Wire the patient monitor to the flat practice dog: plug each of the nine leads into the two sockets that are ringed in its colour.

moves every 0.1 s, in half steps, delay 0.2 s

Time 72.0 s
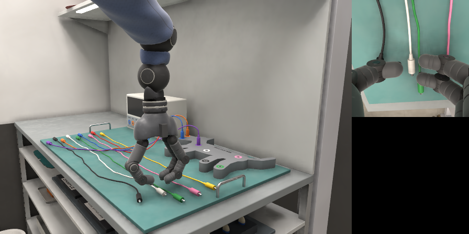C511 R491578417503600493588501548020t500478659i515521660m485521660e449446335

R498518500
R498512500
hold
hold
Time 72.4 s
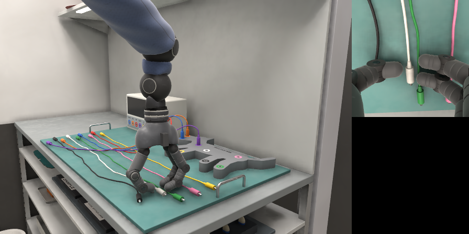C511 R491583418503600493588501548020t500478659i515521660m485520660e449448336

hold
R498502500t500505500i500496500m500495500
hold
Ri500496500
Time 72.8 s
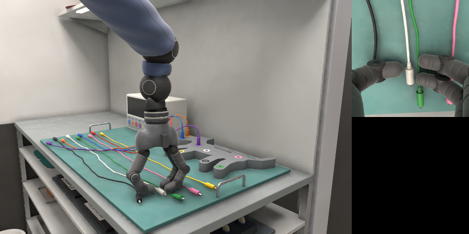C511 R491583418503600493588501548020t500478659i515520660m485520660e449448336

R496504500t500503500i500496500m500501500
Rt500503500i500496500
Rt500498500i500496501
Ri500496501m500501501
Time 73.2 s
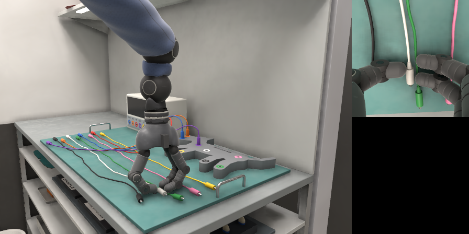C511 R491583418504600493588500548012t500483659i515516659m485518659e449448336

Ri500496501m500501501
Ri500495500
R496502500
Ri500496500
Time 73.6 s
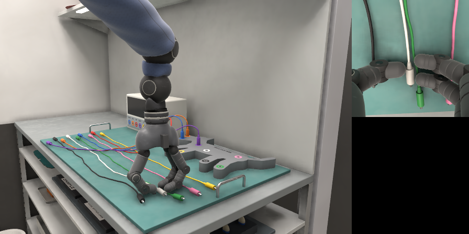C511 R491583418504600493588500548013t500481659i515514660m485519659e449448336

Ri500496501
Ri500496501
Ri500496501
Ri500495500
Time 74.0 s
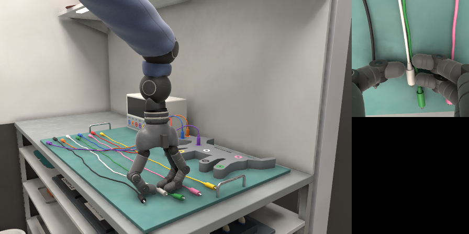C511 R491583418503600493588500548011t500481659i515511660m485519659e448448336

Ri500495500
Ri500495500
Ri500495500
Ri500495500
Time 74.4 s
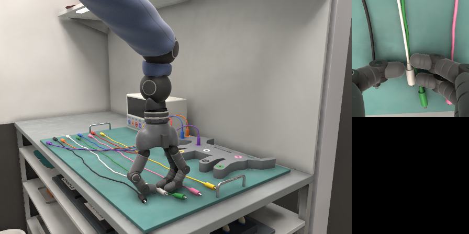C511 R491583418503600493588500548010t500481659i515508660m485519659e448448336

Rt500505498i500497499m500498500
Rt500512494i500493495m500492497
Rt500518490i500488492m500487494
Rt500517490i500486491m500485493
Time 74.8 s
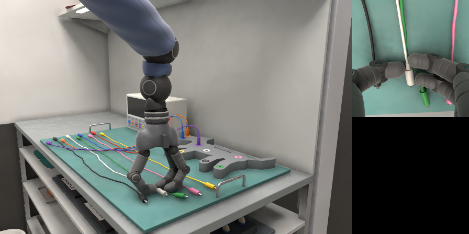C511 R491583418503600493588500548006t500483658i515505660m485518659e448448336

hold
Rt500515490i500486492m500485493
Rt500516490m500485493
hold
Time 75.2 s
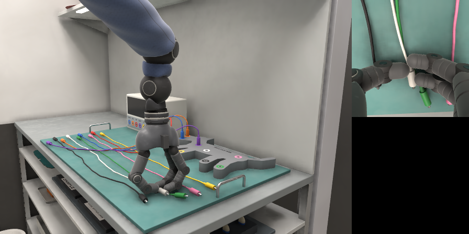C511 R491584417503600493588501548001t500487657i515504658m485517658e449448336

Ri500485491m500485493
hold
hold
hold
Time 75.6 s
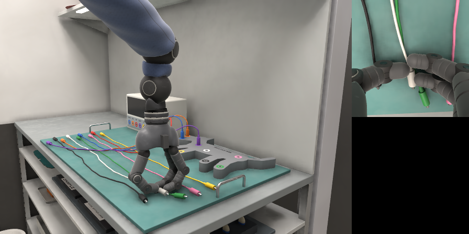C511 R491583417503600493588501548000t500488657i515504659m485516659e449448336

hold
hold
hold
hold
hold
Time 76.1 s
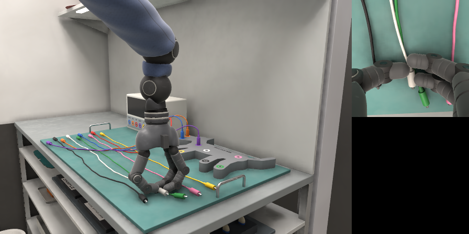C511 R491583417503600493588501548000t500488657i515504659m485516659e449448336

hold
R496494502
R498484504502502500500
R504464510508506498500t500515491i500486492m500486494
R510444520518510498500t500512493i500488494m500488495
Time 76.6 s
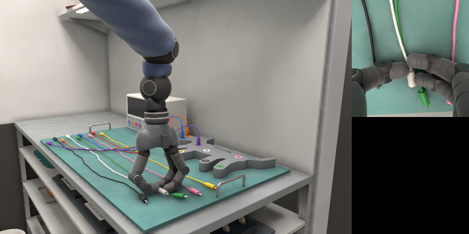C511 R491583418503600493588501548000t500488657i515504659m485516659e448448335

R519428538532516495500i500489494m500489495e485488430
R527420550546524495500t500514492i500488493m500488494e475502408
R535420561556530495500t500516490i500487491m500486493e464524399
R541426571564534495500t500517489i500485490m500485492e454554399
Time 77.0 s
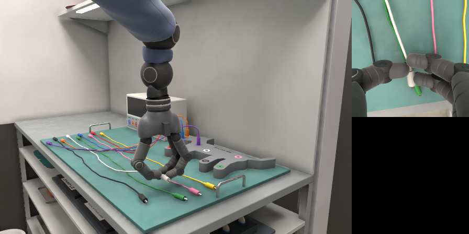C511 R494571423506599509592491539000t500487658i515503660m485516660e446445322

R545444583566534493500t500518488i500484490m500484492e451580417
R551462591568536493500e447606437
R554482599568536493500e447624463
R556496603568536491500m500484491e444642487
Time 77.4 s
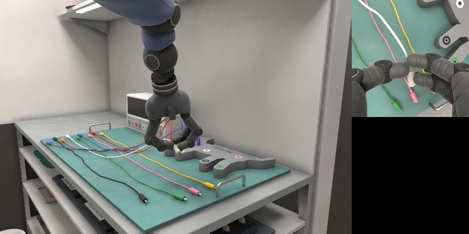C511 R503557440516586548597477509000t500487658i515503660m485515660e437459306

R556502605566536491500e442652513
R556504599566536491500e441654535
R548510593564534491500e437656553
R543516583562534491500e433656573
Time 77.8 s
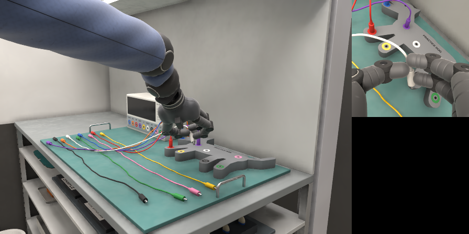C511 R516556462535557574594477473000t500487658i515503660m485515660e427487309

R535524569560534491500e429648585
R527532554556532491500
R517530534544526491500
R508524520530518494500
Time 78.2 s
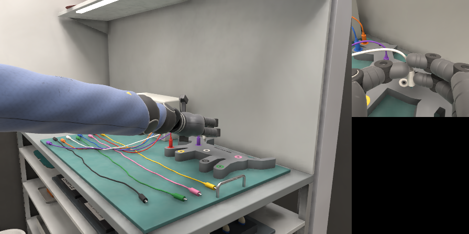C511 R526559478555522581584491446000t500487658i515503660m485515660e414515324

R502514508516512496500
hold
hold
Rt500517489i500486490m500485492
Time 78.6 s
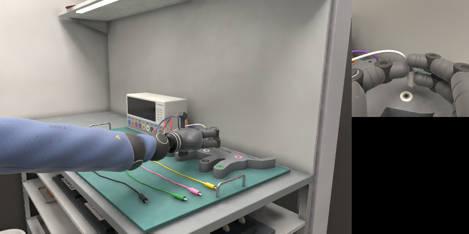C511 R528563481564505577577499436000t500487658i515503660m485515660e407525332

R498500504t500514492i500489493m500488494
hold
R498496504
R496490502
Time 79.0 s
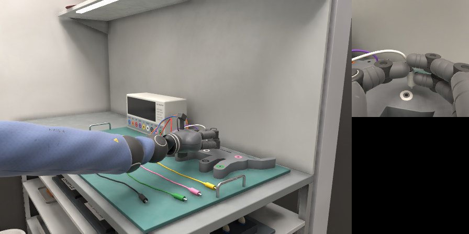C511 R528563481564505577577499436000t500487658i515503660m485515660e407525333

R496482500
R494472496496498500500
R486468488488492500500e521464460
R472474472478486500500e533440431
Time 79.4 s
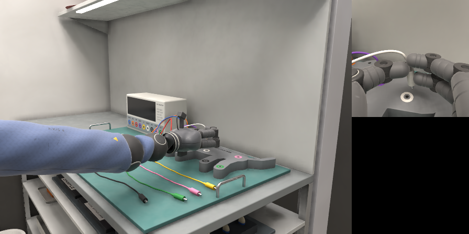C511 R528561481564505577577499436000t500487659i515503661m485515660e407524331

R457484455466478501500t500515490i500487491m500486493e539420411
R443502441452470501500t500517489i500486490m500485492e542400401
R433514429442464501500t500519487i500484489m500483491e550380405
R427522425440462503500e555370421
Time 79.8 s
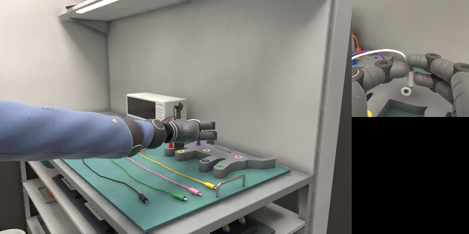C511 R521557474555520581584488446000t500487659i515503661m485515660e414509313

R427524423438460503500
R427522425436460503500
R427522425434460503500
R427524427436460503500e560376511
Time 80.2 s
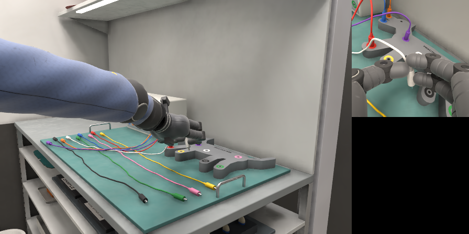C511 R506563458534554577593471478000t500487659i515503660m485515660e424484300

R429524429434460503500
R435528437434460505500
R447532451434462505500
R465538469434462503500e572422633
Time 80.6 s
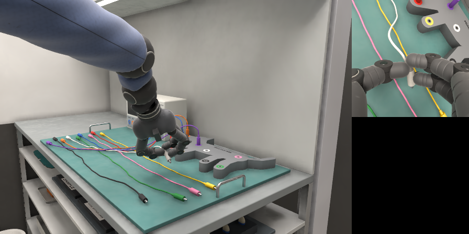C511 R491569442516583553594471517000t500487659i515503660m485515660e435462304

R480542484436462503500e565450657
R492540498442468503500
R496534504450474501500
R498522504464480501500
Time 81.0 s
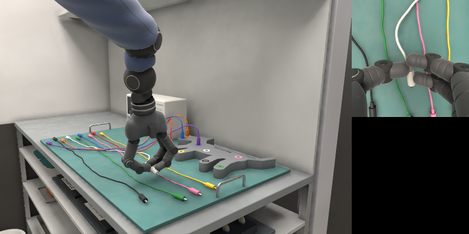C511 R484578435506599516585487551000t500487659i515503660m485515660e447452331

R498512502478488500500
Rt500517489i500486491m500485492
Rt500514491i500488492m500487493
R496498502498500500500m500488494
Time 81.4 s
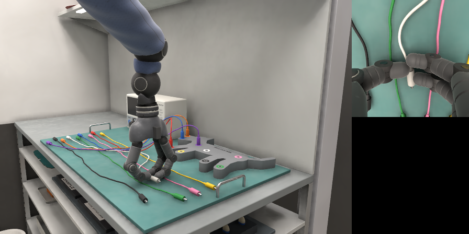C511 R484583435505600495578499562000t500487659i515503660m485515660e450450347

Ri500489492
hold
hold
R498498502
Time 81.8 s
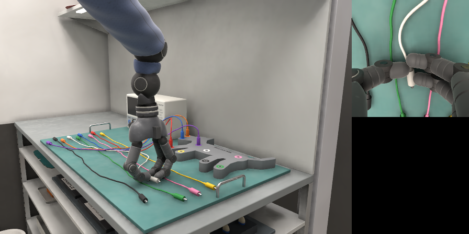C511 R484583435505600494578500562000t500487659i515503661m485515660e450450348

hold
hold
Rt500510493i500493494m500491495
R498500502t500500498i500505498m500498498
Rt500492501i500513499m500504499
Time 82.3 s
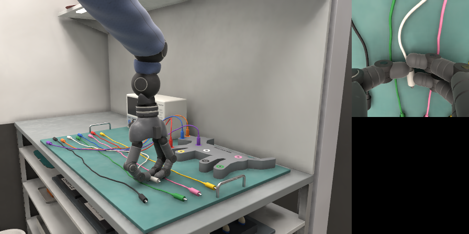C511 R484583435505600494578500562000t500487659i515503661m485515660e450450348

R498500502t500490502i500514500m500505500
R500498500t500491501i500515501m500506501
R502494496t500496500i500508501m500503501
R506488492t500499499m500501500
